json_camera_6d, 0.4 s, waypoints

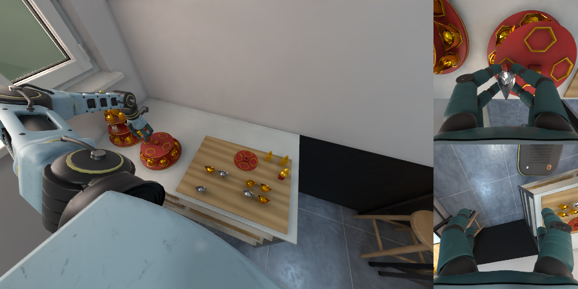R 444 276 207, 0 61 79, -81 -46 36, 112, tips 19 -66 131, 19 66 131, -19 66 131, -19 -66 131. L -374 -45 754, 0 61 79, 94 28 -22, 14, tips 19 16 131, 19 -15 130, -19 -14 131, -19 16 131. Base. Head 36 52. Camera 1454, 0 -62 -79
{"right": {"position": [0.444, 0.276, 0.207], "rotation": [-0.586, 0.641, -0.495, -0.810, -0.464, 0.359], "gripper": 0.112, "thumb": [0.019, -0.066, 0.131], "index": [0.019, 0.066, 0.131], "middle": [-0.019, 0.066, 0.131], "ring": [-0.019, -0.066, 0.131]}, "left": {"position": [-0.374, -0.045, 0.754], "rotation": [0.350, -0.741, 0.573, 0.937, 0.276, -0.215], "gripper": 0.014, "thumb": [0.019, 0.016, 0.131], "index": [0.019, -0.015, 0.130], "middle": [-0.019, -0.014, 0.131], "ring": [-0.019, 0.016, 0.131]}, "base": [0.000, 0.000, 0.000], "head": [0.627, 0.907]}

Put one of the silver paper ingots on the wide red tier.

{"right": {"position": [0.444, 0.276, 0.207], "rotation": [-0.586, 0.641, -0.495, -0.810, -0.465, 0.357], "gripper": 0.112, "thumb": [0.019, -0.066, 0.131], "index": [0.019, 0.066, 0.131], "middle": [-0.019, 0.066, 0.131], "ring": [-0.019, -0.066, 0.131]}, "left": {"position": [-0.374, -0.040, 0.760], "rotation": [0.350, -0.741, 0.573, 0.937, 0.276, -0.215], "gripper": 0.012, "thumb": [0.019, 0.015, 0.130], "index": [0.019, -0.013, 0.130], "middle": [-0.019, -0.013, 0.130], "ring": [-0.019, 0.014, 0.130]}, "base": [0.000, 0.000, 0.000], "head": [0.626, 0.908]}
